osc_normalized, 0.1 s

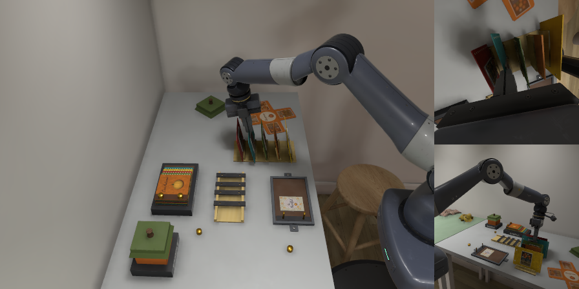R 553 -338 111, -21 -2 -98, -97 -9 21, 1. Base. Camera 475 604 869, 15 -74 -66, -99 -16 -5

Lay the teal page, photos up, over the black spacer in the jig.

[0.000, 0.071, 0.036, 0.000, 0.000, 0.000, 1.00, 0.000, 0.000, 0.000]
